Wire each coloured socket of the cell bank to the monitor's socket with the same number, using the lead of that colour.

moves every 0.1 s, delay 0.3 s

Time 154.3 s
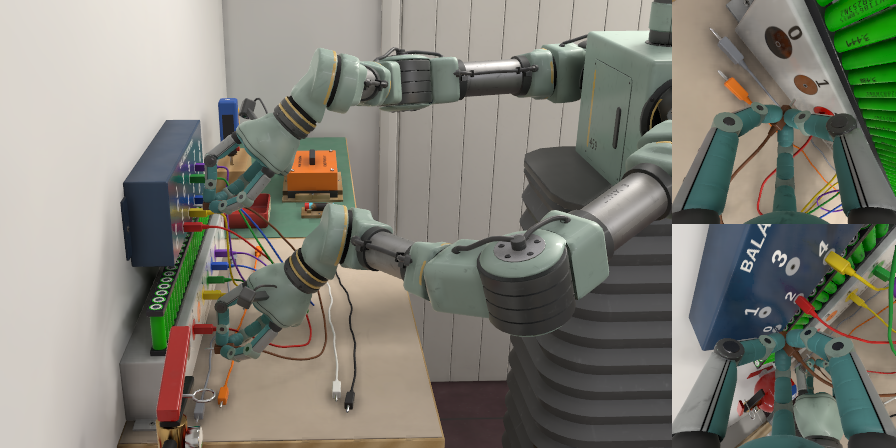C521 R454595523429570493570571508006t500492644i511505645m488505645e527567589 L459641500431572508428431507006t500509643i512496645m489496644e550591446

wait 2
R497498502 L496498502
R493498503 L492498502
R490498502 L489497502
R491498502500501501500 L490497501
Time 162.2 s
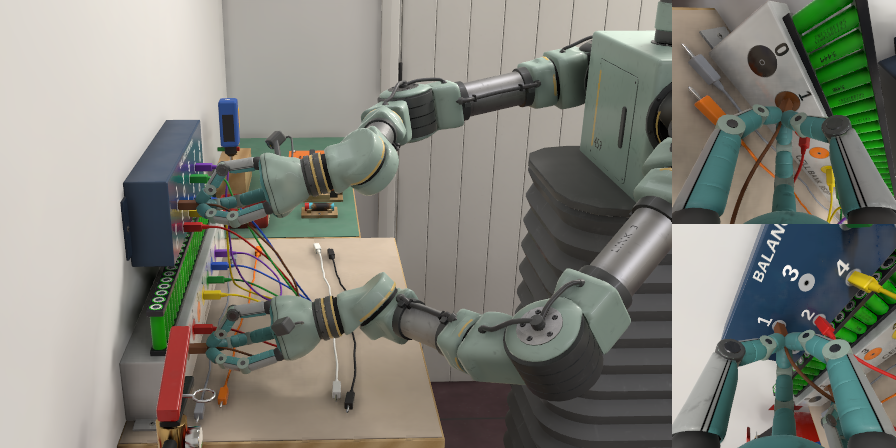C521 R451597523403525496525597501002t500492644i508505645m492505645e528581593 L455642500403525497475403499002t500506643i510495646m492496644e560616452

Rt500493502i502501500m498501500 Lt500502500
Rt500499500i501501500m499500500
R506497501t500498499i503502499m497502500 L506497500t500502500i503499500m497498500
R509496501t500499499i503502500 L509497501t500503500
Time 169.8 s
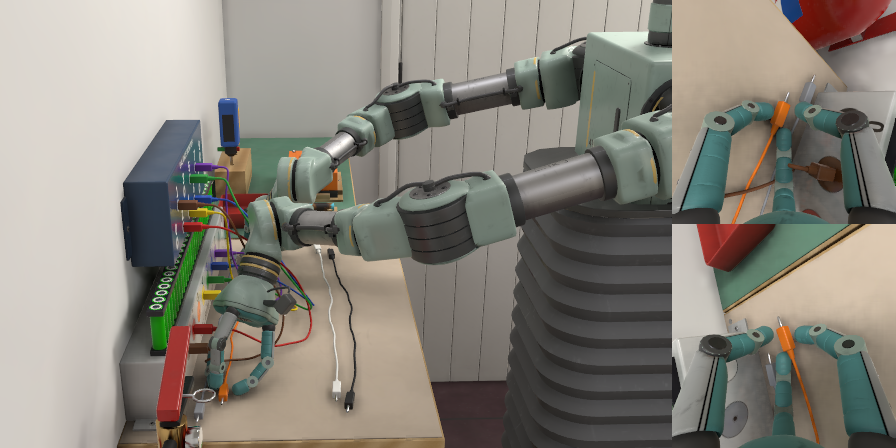C521 R457652614460574554544567440026t500479647i518510646m481510646e530588629 L459652493474575439470433432026t500522647i518489646m482489646e532591491

R505499499500504500500
R500498500
R496498500i501502500m500502500
Rm500502501 Lm499498501
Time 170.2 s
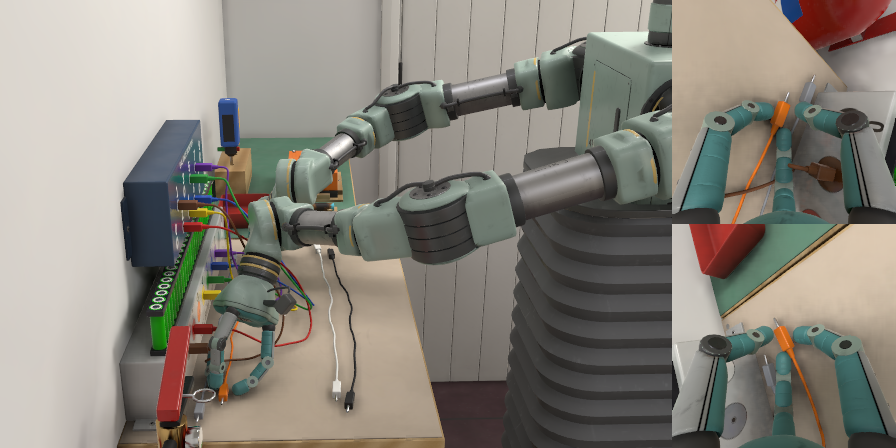C521 R459652613464574556540567438025t500479647i518510646m482510646e530589627 L459652493474575439470433432026t500522647i518490647m482489646e532591491

R498498500i501502501 Li503497501
hold
hold
Rm498501500
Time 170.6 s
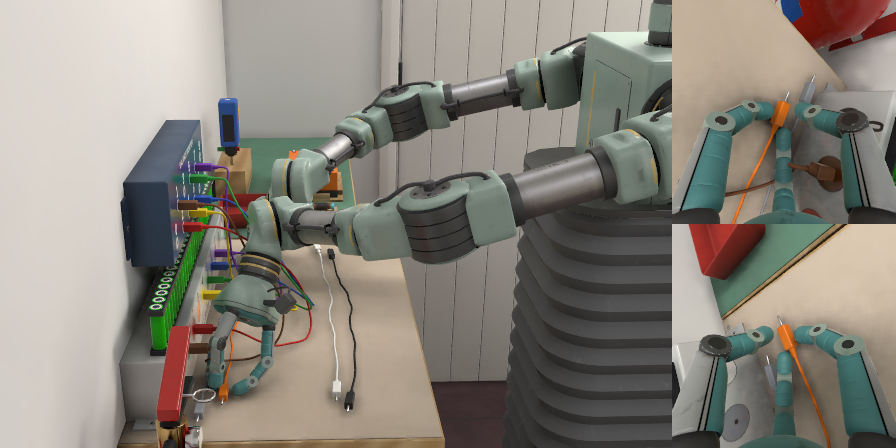C521 R458652613464574557540567437026t500479647i519511646m483511646e530589626 L459652493474575439470433432027t500522647i518490647m482489647e532591491

hold
R501499500500501500500i500501500
R501499500500502500500 L502499499500499500500
R501499500500504500500m499501501 Li502497500
R501499500500505500500 L502499499500498500500
R501498500500505501500 L502499499500498500500m498499501
R501498500500505501500m499500501 L501499499500498500500
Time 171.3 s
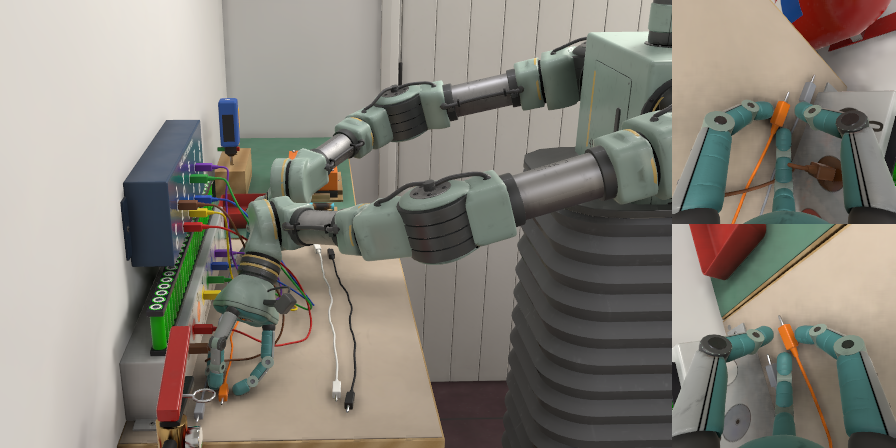C521 R458652614465574557539567437027t500479647i519511647m482511646e529589625 L459652493474575439471433431027t500522647i519489647m482489647e532591491

R501498501500505500500 L501499499500498500500i501498501
R501498501500505500500 L501499499500498500500i501499501
R501498500500505500500i500499500 L501499499500498500500
R501499499500505500500i500499500 L501499498500498500500i500499501
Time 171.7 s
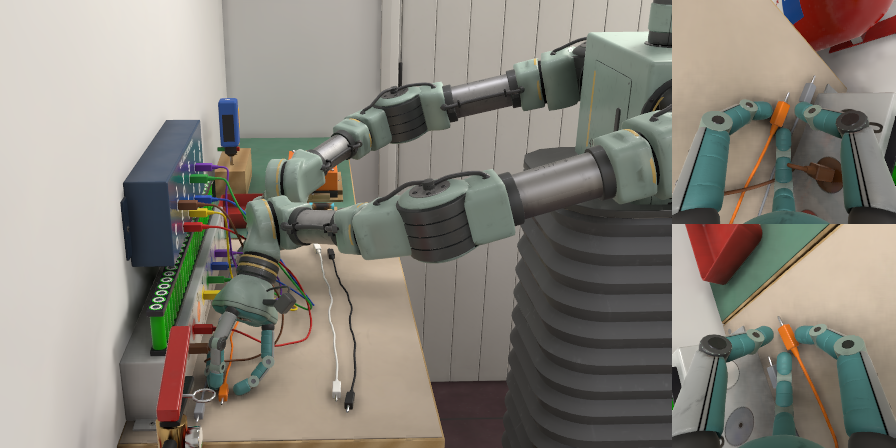C521 R458651614468574559535567435027t500479647i519511647m481511647e529589622 L458652493475575438472433431028t500522647i520488646m482489647e532591493

R501499499500505500500 L501498498500498500500
R501498500500505500500m500501500 L502498498500498500500
R501498500500505500500 Li499499501m498500501
R501498501500505500500 L502499499500498500500i499499500
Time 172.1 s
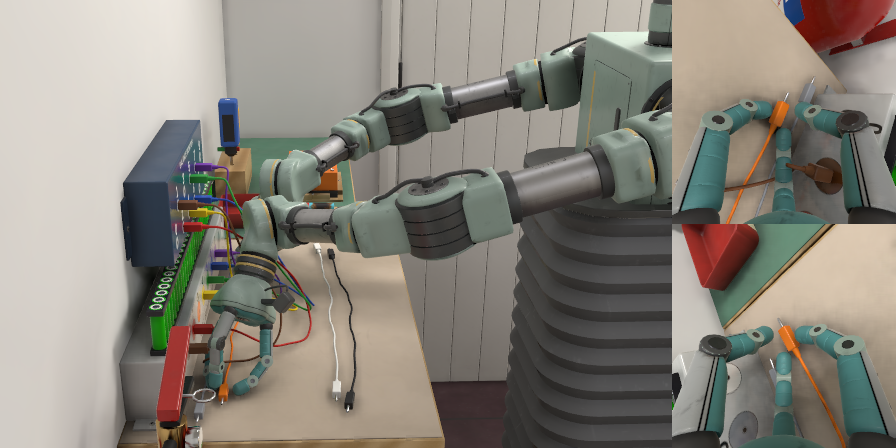C521 R457652614472574561531567432027t500479647i519511647m481510647e529589619 L458652492477575438473433430028t500522647i520489647m482489647e532591494

R502499503m499501500 L502499498i499500500m499500500
R502499506500503500500t500502500i498499500m502499500 L502500497t500498500i497501500m502501500
R502501507t500505500i495497500m505497500 L503501496t500494500i495503500m505503500
R502502505t500505500 L503502497m505503500
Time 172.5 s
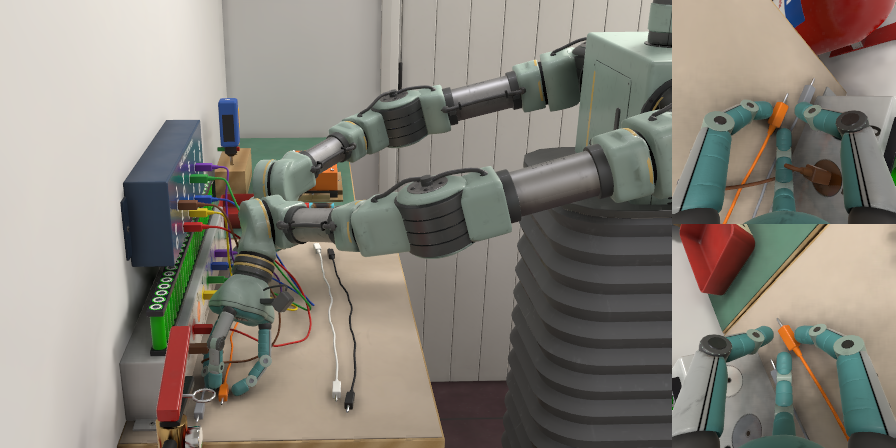C521 R457651614476574562528567431027t500479647i519511647m482511647e528589616 L458652492478575437475434430028t500522647i519489647m481489647e531590496

R502502502t500502500i497498499m503498499 L503502498t500496499i495503498m505503498
Rt500506498i493496497m508496497 Lt500499500i498500500m502500500
Rt500510496i488494494m512494494 Lm501499500
Rt500509496i488494494m512494494 Lt500499500i500499500
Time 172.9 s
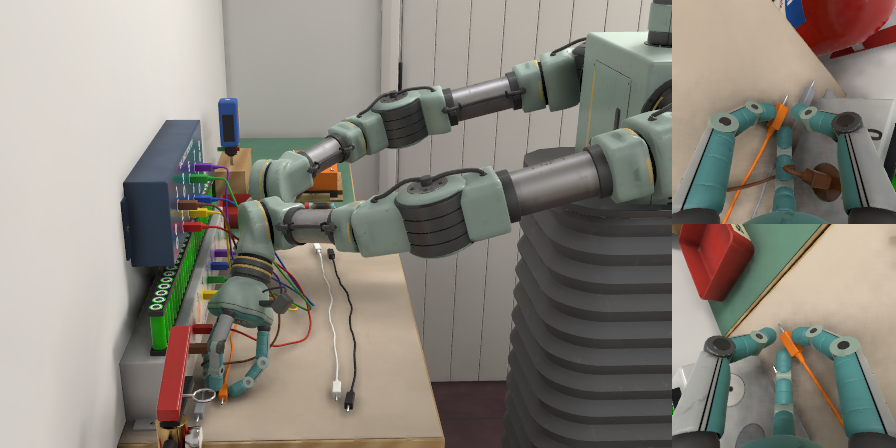C521 R457652616477574563526567430016t500484647i514507646m486507646e528589616 L458652491478575437475434430016t500516647i514493647m486493647e532591495

Ri490496495m510496495 Lt500495500m500498500
R502498500i488496494m512496494 Lt500495500
Rt500502499 Lt500499500i499499500m501499500
Lt500497498i494502498m506502498
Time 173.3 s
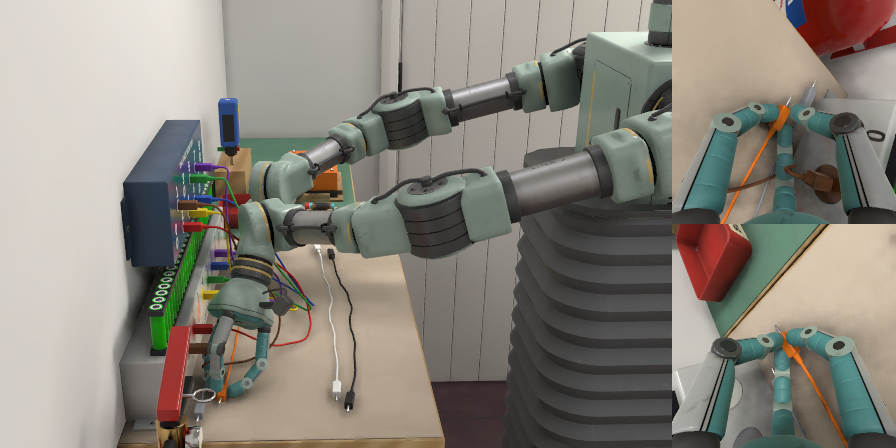C521 R457653616477575563526567430006t500492643i512504645m488504645e528590616 L458653491478575437475433430014t500515647i514493646m487493646e532591496

Ri488497494 Lt500494496i489505495m511505495
Lt500490495i486507493m514507493
Rm512497494 Lt500493496
hold
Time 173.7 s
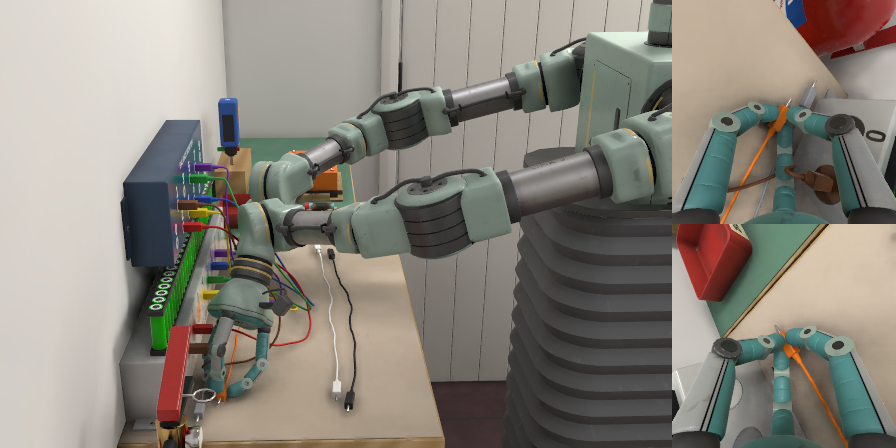C521 R457653616477574563526567430006t500492643i512504645m489503645e528590616 L458653491478575437475434430010t500510646i513494646m488494646e532591496

R503495500 L503496500
R503492499 L503492500
R503487497 L503488502t500496498i487505493
R503484494e497492494 L502484505
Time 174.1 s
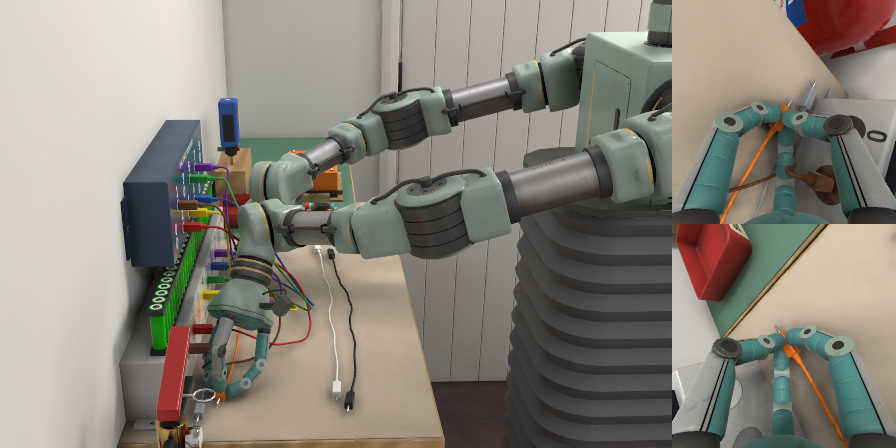C521 R457653616477574563526567430006t500492643i512504645m489504645e528590616 L458653491478575437475433430005t500506643i512496645m489496645e532591496

R503486494i487498493m513498493e497491493 L503485506
R503490496
hold
Ri487498494
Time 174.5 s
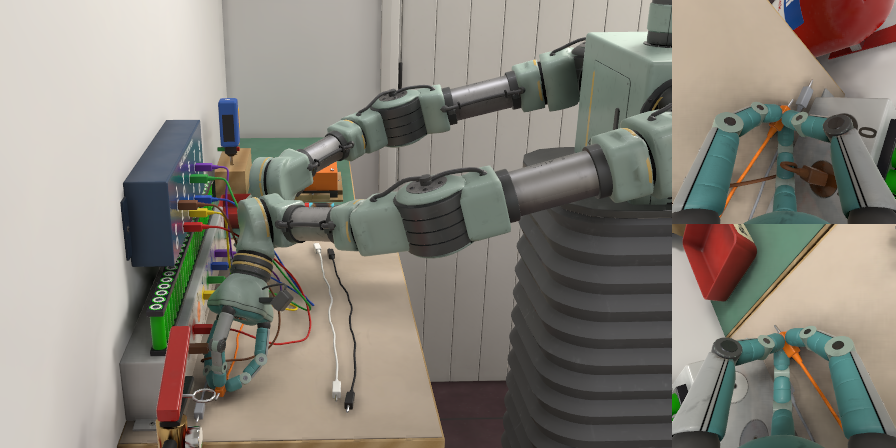C521 R457649615477574563526567430006t500492643i512504645m489504645e528587617 L458650492478575437475433430005t500506643i512496645m489496645e531589495

Rm512497494
hold
Rt500501500 L503497500500500501500
hold
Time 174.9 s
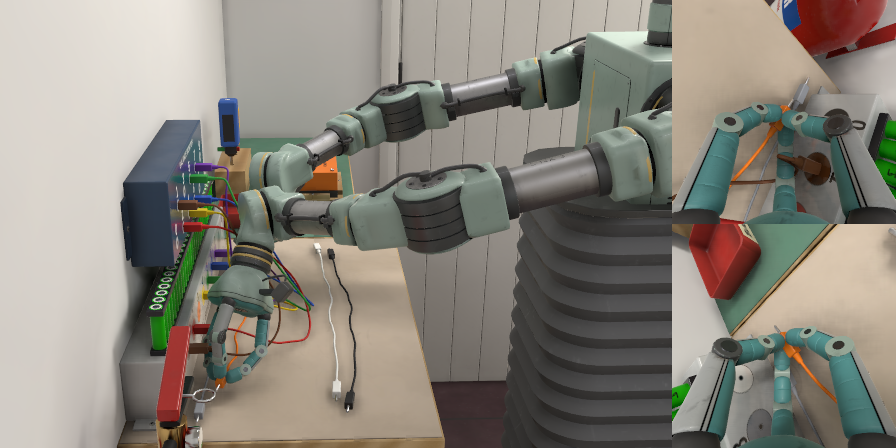C521 R457648614477574563526567430005t500492643i512504645m489504645e528586617 L458648493479575437475434430005t500506643i512496645m489496645e531589495

R504498499i486498493m512498494
Rt500501499
hold
R503498499
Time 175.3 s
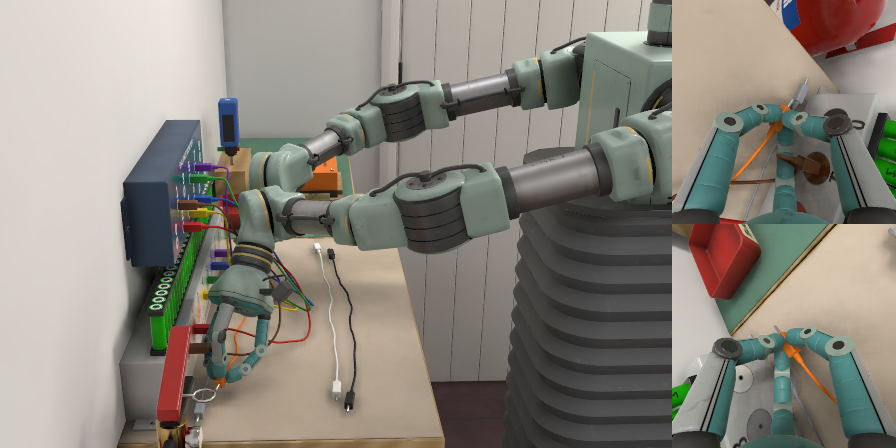C521 R457648614477574563526567430005t500492643i512504645m489504645e528586617 L458648493478574437475433430005t500506643i512496645m489496645e531589495

hold
hold
Ri486499493
R504498500m513498494 L504498500
R509498500500498501500 L510497500500501500500
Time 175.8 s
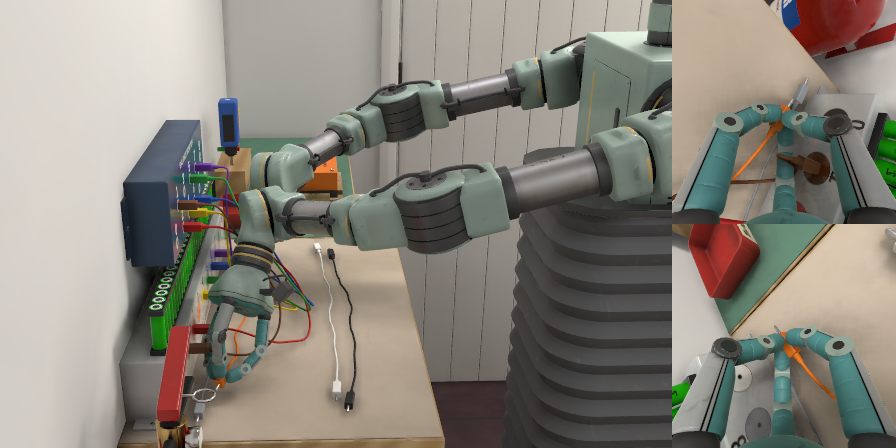C521 R458648614477574563526567430005t500492643i512504645m489504645e528586617 L458648493478574437475433430005t500506643i512496645m489496645e531589495

R517497501500496501500 L519497500500503500500
R528496501500494500500 L530496501500506500500
R539494501501492500500 L542495502500508501500
R549493500501490500500 L553494502500510501500
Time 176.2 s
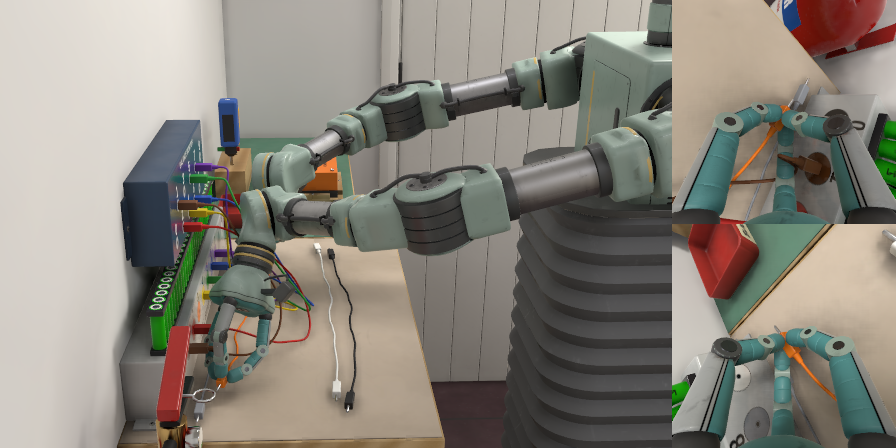C521 R459648613475574562527567431005t500492643i512504645m489504645e528586620 L460648493477574437475433430005t500506643i512496645m489496645e531589492

R556493500500489500500 L561493502500511501500
R561493499500488500500i486498493 L566493503500512500500
R563492498500486500500 L568493505500514500500
R562487493500484500500t500500501 L568491507500516500500
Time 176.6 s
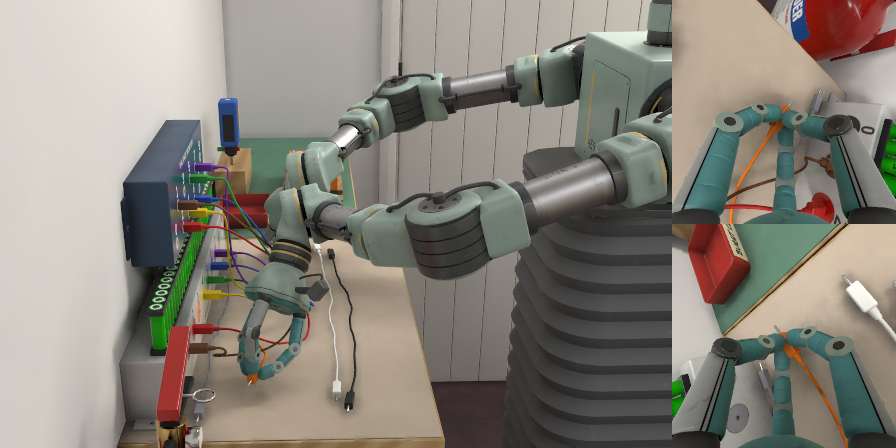C521 R473646614468574560534567434005t500492643i512504645m489504645e531584635 L474647494470574440468433433005t500506643i512496645m489496645e535591475

R556480486500482500500i485499493 L562489509499518500500e506482475
R538469476501480500500 L545485511499520500500e502479485
R518460467501478500500t500500499 L525483513499521500500
R498453460501479500500 L506482515499521500500
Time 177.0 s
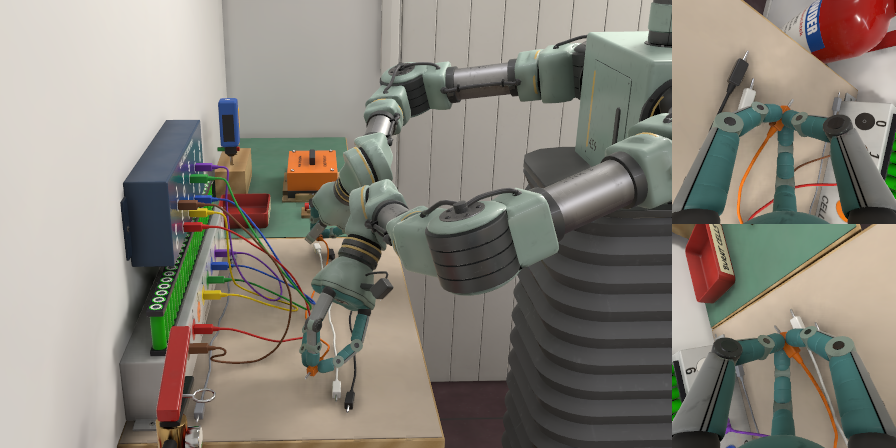C521 R492643612458574553545568441006t500492643i512504645m489504645e534580646 L496644496459573446457432440005t500506643i512496645m489496645e539587462

R487450456501479500500 L495482515499520501500
R482450455501480500500 L490482516499519501500
R482450455500480500500t500500501m514498493 L490481516500519501500
R484450455500481501500e493488481 L491481518500519501500e504504495
